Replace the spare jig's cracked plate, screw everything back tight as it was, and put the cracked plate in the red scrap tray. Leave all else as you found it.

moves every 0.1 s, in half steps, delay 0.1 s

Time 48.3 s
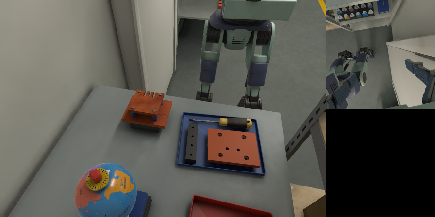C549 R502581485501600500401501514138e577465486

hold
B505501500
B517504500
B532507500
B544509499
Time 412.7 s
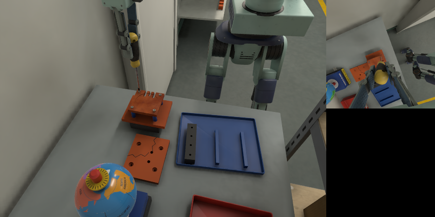C549 R475582380500600499554500584031e540484432

R502504503500610500500
R504504502500608500500
R504504502500610500500
R506504501500610500500
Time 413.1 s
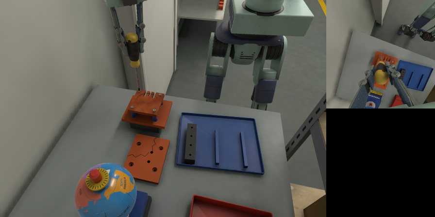C549 R476582381500600500598500518031e543483429

R506504501500612500500
R504506499500610500500e513500484
R503504498500602500500
R500496500500558500500
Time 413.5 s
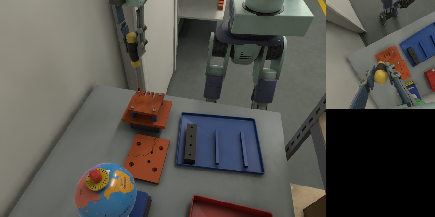C549 R477582380500600500581500442031e546482425

R498490501500502500500
R497488502501448502500
R497494502501410502500
R496498501503396500500
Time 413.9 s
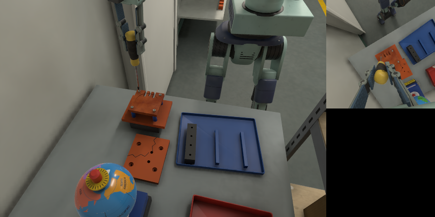C549 R476581381499600500595501469031e546482427

R494500499502392499500e479504522
R494500499500392500500
R494500499500388500500
R498500497500392500500
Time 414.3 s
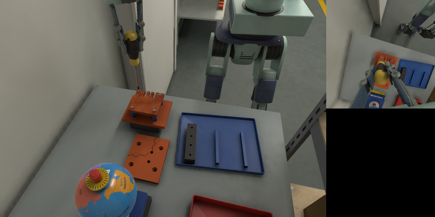C549 R475581381500600500587500550031e542483431

R496500495502390499500
R498498497502392499500e481508518
R498498497500390500500
R499500496500392500500
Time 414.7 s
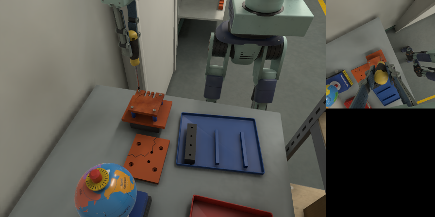C549 R475581380500600500521500598031e538484434

R501500494501392502500
R501500494501388502500e483508521
R503500495500390500500
R503500498500392500500
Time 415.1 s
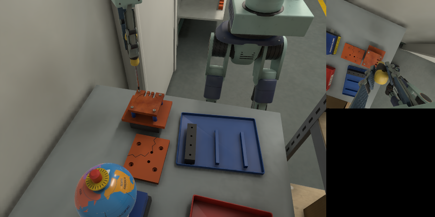C549 R475581378500600500441500581031e535486438

R505500496502392499500
R506500498503390500500e481510521
R504500499501390502500
R506500501500390500500
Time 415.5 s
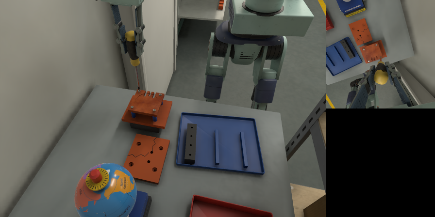C549 R476581378500600500401500510031e531488442

R506500501500392500500
R504500502502390499500e480514523
R505498503502392499500
R502500503500390500500
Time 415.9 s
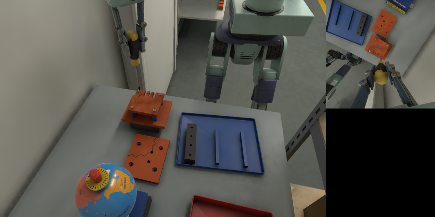C549 R477581378500600500425500434031e527490447

R504500505501390502500e481518525
R501500504501390502500
R501500504500390500500
R501500504500392500500
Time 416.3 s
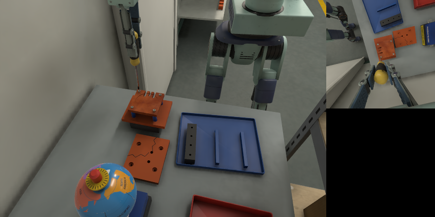C549 R478581379500600500500500400031e523494452

R499500506500392500500e477524523
R499500506503390500500
R495500504501400502500
R497500502500440500500
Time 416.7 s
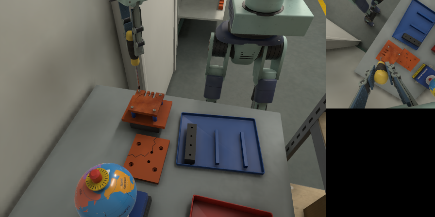C549 R477581380500600500572500431031e519499456

R498500501500478500500
R500498500500496500500
hold
R502500499
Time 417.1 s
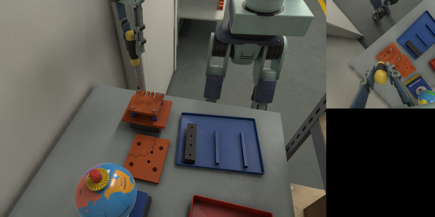C549 R477581380500600500579500439031e518500457

R500502497
R499504496
R499508498
R500512500500506500500
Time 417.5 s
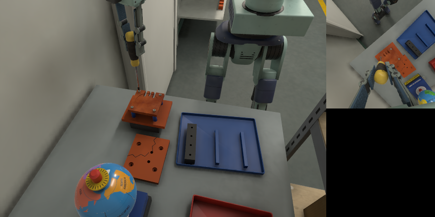C549 R477582380500600500579500438031e518500456

R502508499500544500500e502498496
R502504496500584500500
R502504496500602500500
R502504496498604501500
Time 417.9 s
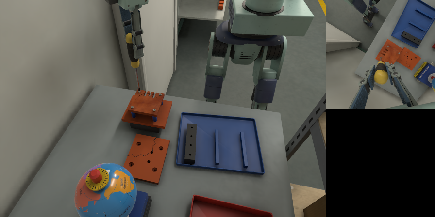C549 R477582379500600500538500408031e520497454

R501504494498606501500
R498504494499606498500e517484479
R498504494499602498500
R499504496498606501500
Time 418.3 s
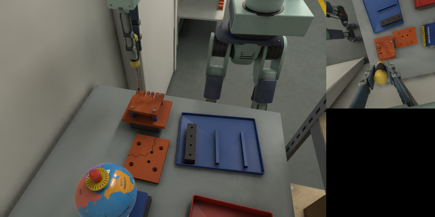C549 R477582378501600500461500408031e525493449

R499504496498606501500e518484481
R496504495500606500500
R495504497499604498500
R496504498497604500500
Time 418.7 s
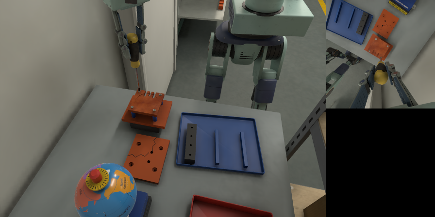C549 R476583378500600500407500464031e528490444

R496504498498604501500
R494504499500606500500e512492483
R494504499500606500500
R494504502497602500500
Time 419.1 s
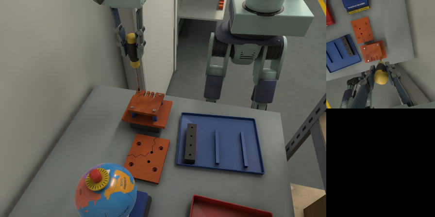C549 R475583378500600500409500542031e532488440

R497504502498602501500
R497504502500604500500
R497504502500606500500e513494484
R498504504498606501500
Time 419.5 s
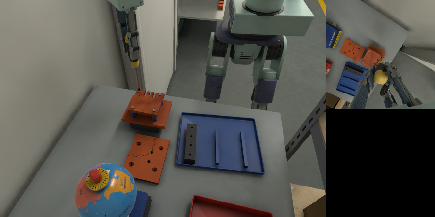C549 R475583378500600500465500594031e535486436

R501504504498606501500
R501504504498602501500
R501504504499606498500
R501504502499604498500e512496486
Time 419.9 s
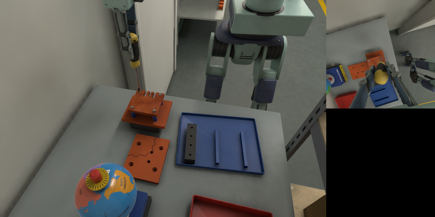C549 R475583380500600500544500590031e539484432

R503504500500602500500
R504504502498602501500
R504504502498604501500
R503504500498606501500
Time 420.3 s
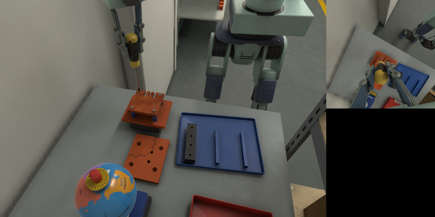C549 R475583380500600500595500532031e542483429

R504504499498604501500e513498487
R504504499498604501500
R503504498498604501500
R503504498500596500500
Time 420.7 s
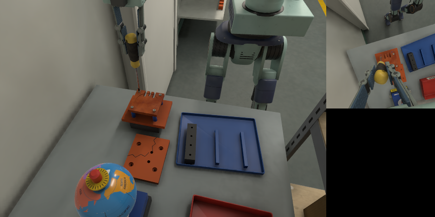C549 R476583380500600500590500456031e546483425

R503496498500554500500
R500490500498500501500
R497488502500446500500
R497494502502408499500
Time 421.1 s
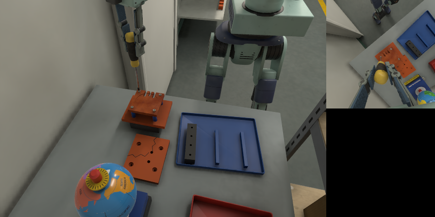C549 R476581380500600500587500451031e547482425

R496500501500394500500e482502522
R493500501501392502500
R494500499501390502500
R496500498500390500500
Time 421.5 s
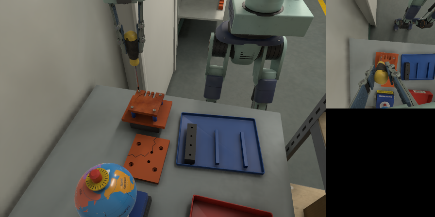C549 R475581380500600500595500530031e543483429

R496500498500390500500e481504521
R496498498500392500500
R496498495500392500500
R499500496503392500500
